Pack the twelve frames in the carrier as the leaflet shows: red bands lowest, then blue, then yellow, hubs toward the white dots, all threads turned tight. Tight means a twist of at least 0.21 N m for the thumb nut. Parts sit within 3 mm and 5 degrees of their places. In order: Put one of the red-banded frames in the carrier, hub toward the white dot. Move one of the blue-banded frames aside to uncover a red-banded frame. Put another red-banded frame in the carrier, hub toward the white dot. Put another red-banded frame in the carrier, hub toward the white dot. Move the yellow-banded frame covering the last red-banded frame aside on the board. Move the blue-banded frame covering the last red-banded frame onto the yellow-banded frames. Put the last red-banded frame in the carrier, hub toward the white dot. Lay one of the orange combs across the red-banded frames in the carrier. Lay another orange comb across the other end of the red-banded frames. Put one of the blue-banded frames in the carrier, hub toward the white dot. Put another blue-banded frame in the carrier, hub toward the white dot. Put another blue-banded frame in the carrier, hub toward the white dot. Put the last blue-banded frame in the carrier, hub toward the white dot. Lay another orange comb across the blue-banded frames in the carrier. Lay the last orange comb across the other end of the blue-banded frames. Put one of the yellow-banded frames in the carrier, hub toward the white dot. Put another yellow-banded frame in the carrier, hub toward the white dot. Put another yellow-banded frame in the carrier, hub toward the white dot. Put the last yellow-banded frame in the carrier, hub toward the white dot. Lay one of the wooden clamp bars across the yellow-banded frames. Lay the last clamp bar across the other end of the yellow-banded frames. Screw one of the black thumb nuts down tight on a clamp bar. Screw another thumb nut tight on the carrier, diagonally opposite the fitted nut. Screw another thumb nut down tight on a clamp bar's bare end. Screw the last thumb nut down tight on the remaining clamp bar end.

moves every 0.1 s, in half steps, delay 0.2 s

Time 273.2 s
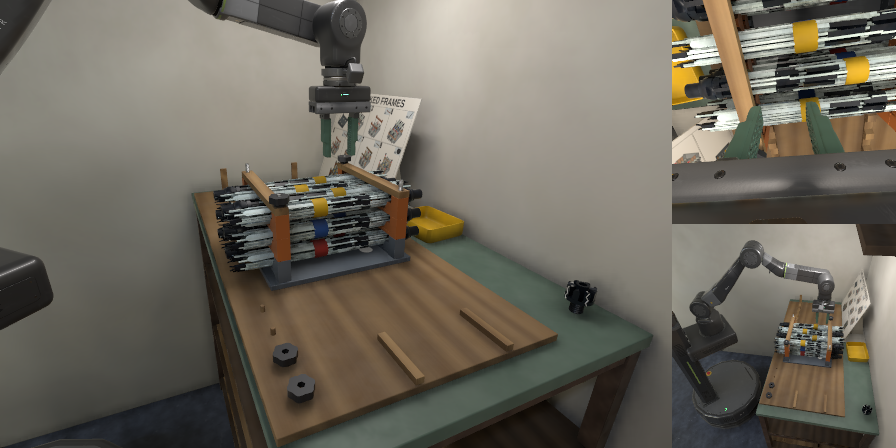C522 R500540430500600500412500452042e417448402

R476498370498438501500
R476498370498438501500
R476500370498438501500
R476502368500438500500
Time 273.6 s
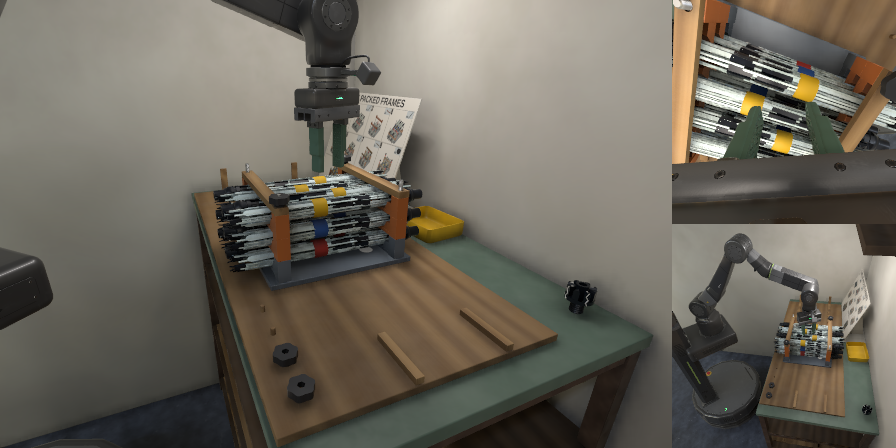C522 R495540401500600500444500417042e413439388

R478514369500438500500
R478532369498438501500
R476558370498438501500
R477576372498440501500
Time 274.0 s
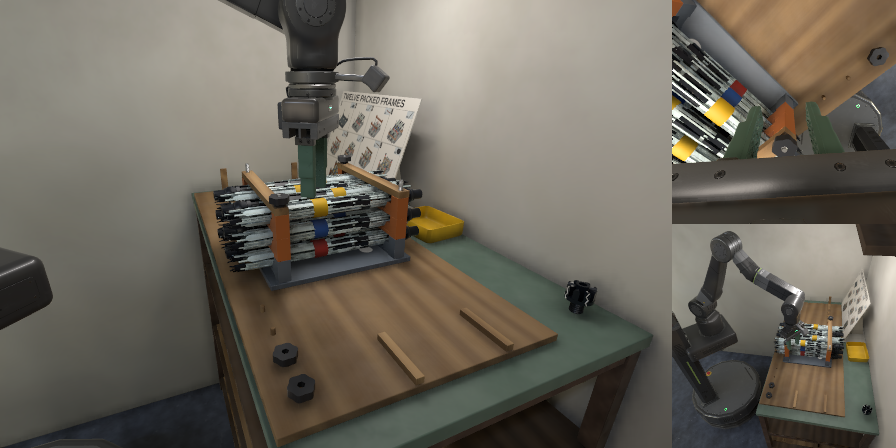C522 R490544373500600501487501401042e412435375

R479588379498444499500
R482592391499448498500
R485588419500460500500
R489574449498474501500
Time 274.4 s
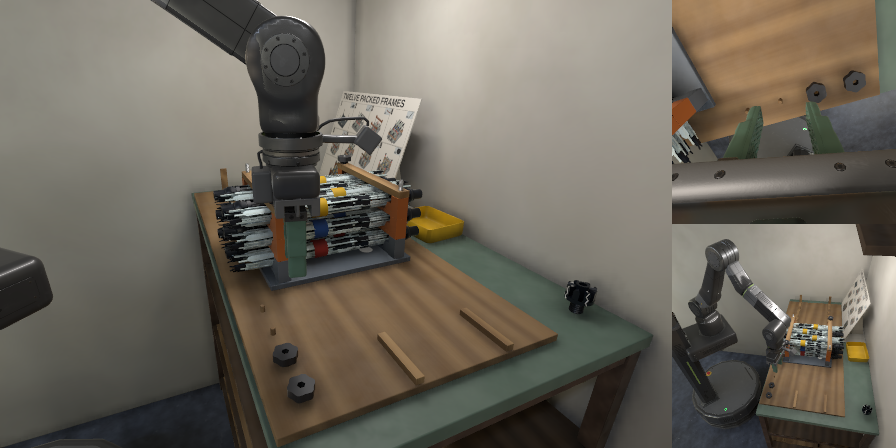C522 R486563346500600501529501404042e420441363

R494552477498488499500
R496530493
R498512501
hold
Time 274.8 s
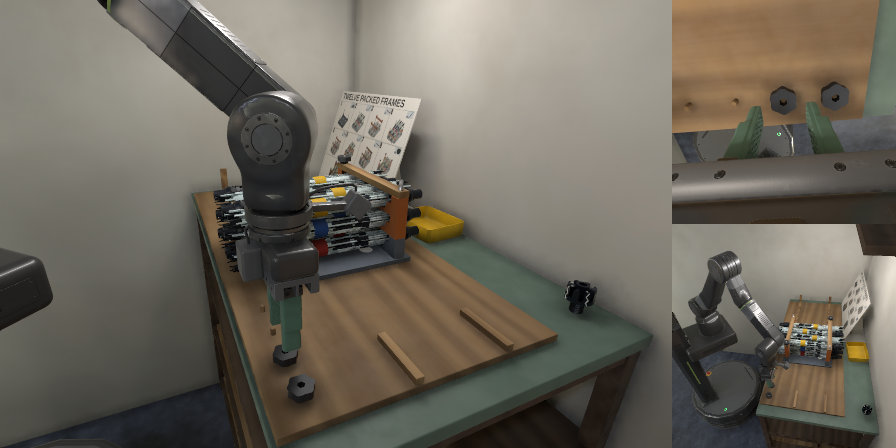C522 R484575339500600500541500409042e426447359

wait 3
R500500500
R501500502
hold
hold
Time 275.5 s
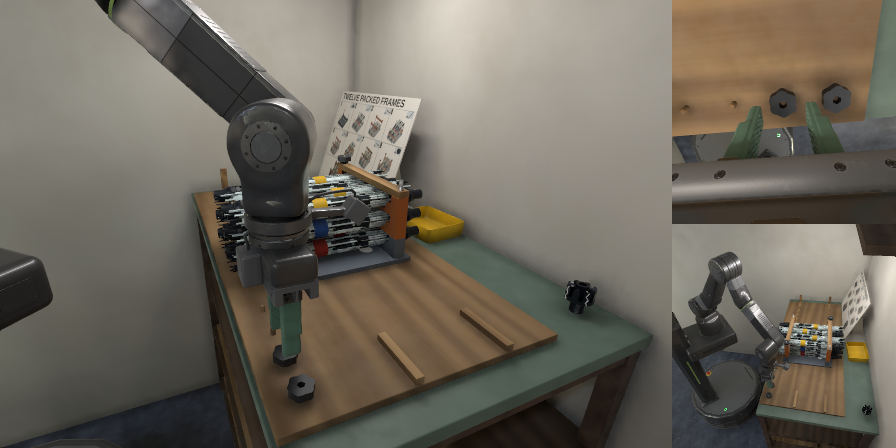C522 R485576339500600500540500409042e426447359

hold
R499512502
R499524502500498500500
R498532501
R498532501
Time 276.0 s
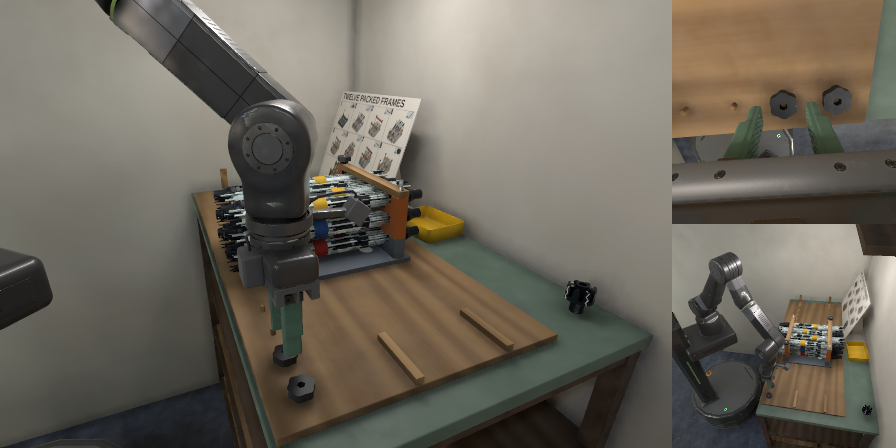C522 R485578340500600500541500409042e428449359

R498524501
R498510501
R498502501
R498500501
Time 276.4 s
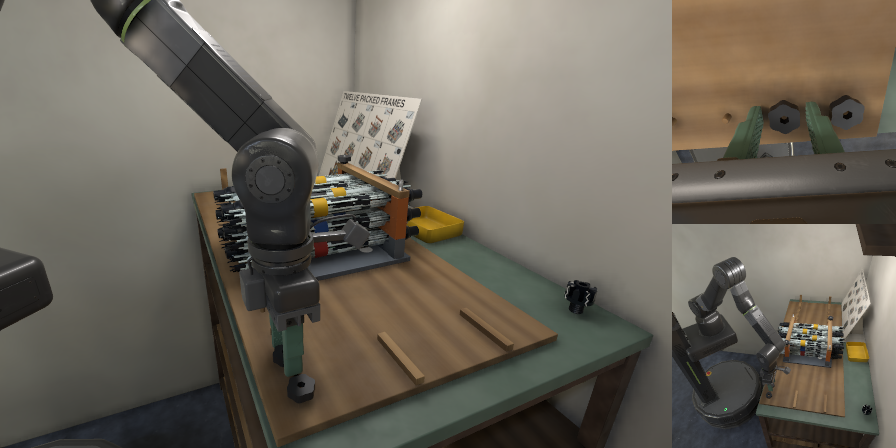C522 R485584340500600500541500409042e431452359

R498500501500500500460
R498500501500500500460
R498498501500500500460
hold
R498498501500500500490
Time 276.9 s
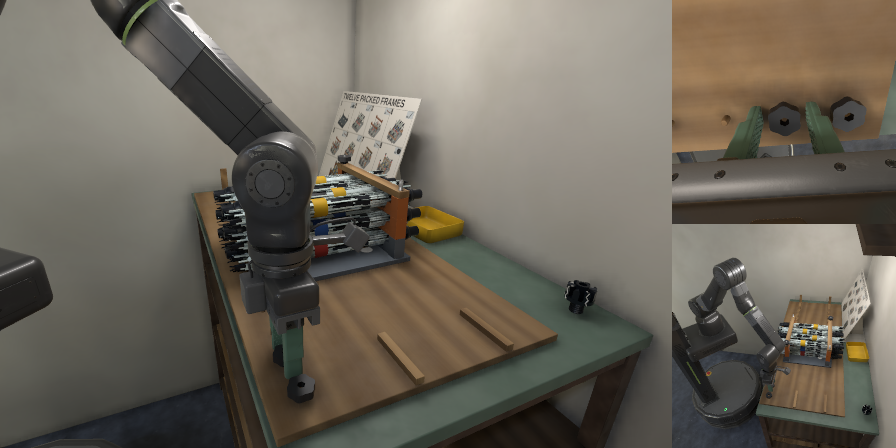C522 R485584340500600500541500409033e431452359

R498500501500500500490
R498500501500500500490
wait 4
R500482500
R500460500
R501430504500496500500
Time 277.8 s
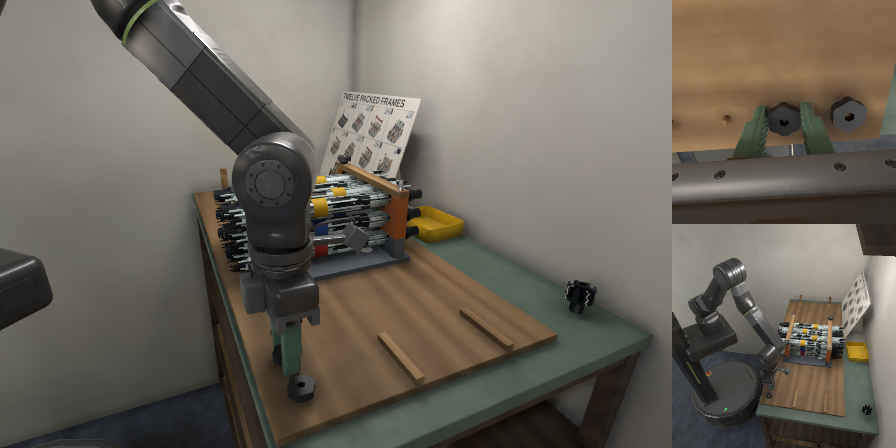C522 R485584340500600500541500409031e430452359

R505406511500488500500
R516392531500470500500
R530388552500448500500
R546388575500422500500
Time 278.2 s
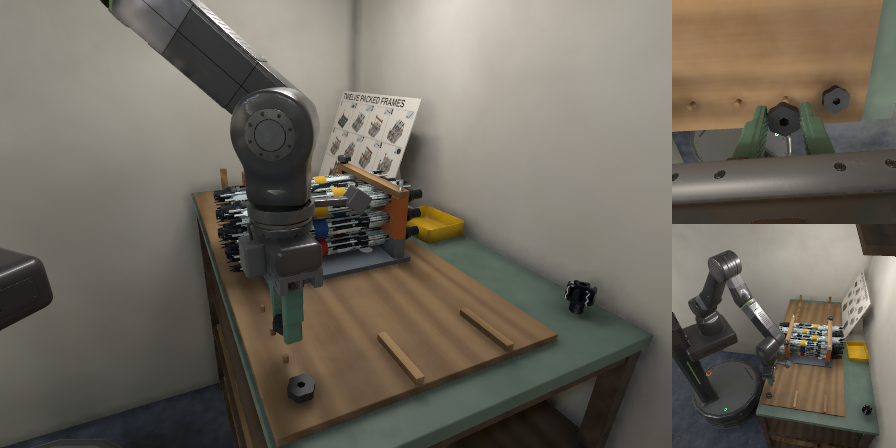C522 R486567341500600500548500412031e421442361

R556396589500404500500
R560422596500398500500
R561448598500396500500
R561476600500396500500
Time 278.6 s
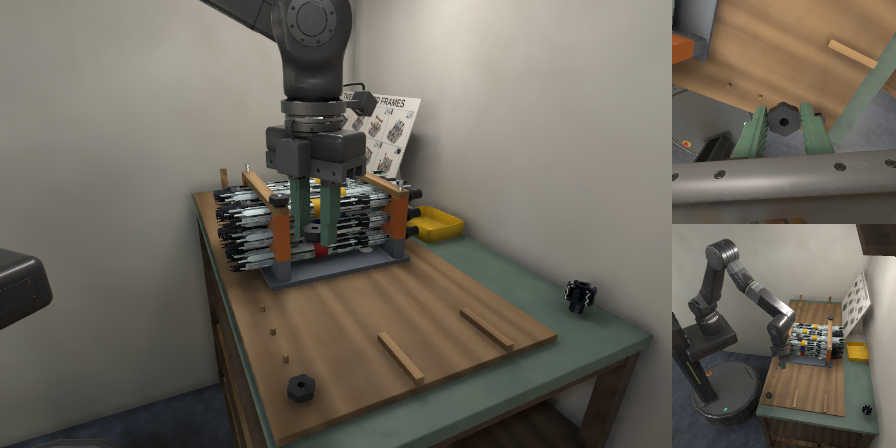C522 R497544358500600500590500456031e417439370

R561494600502396499500
R561500598502394499500
R561498598501394498500
R558498596501396498500
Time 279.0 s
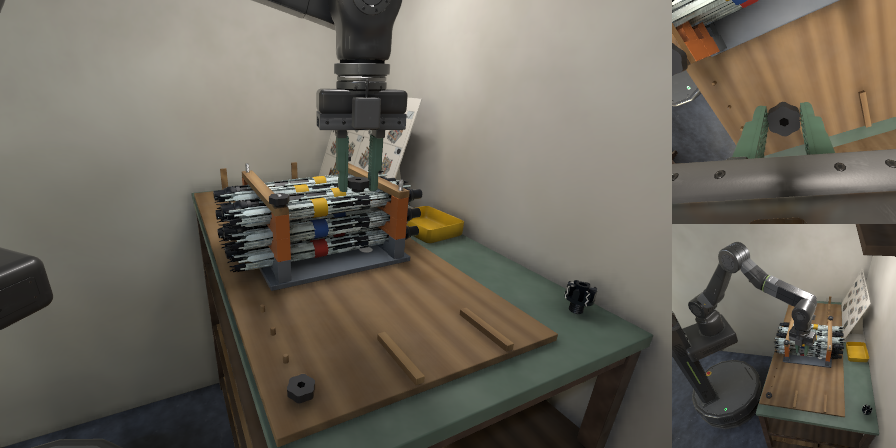C522 R511540380499600500594501533031e425448380

R557500592499402498500
R547500579499416498500
R536500559502436499500
R519504532502462499500
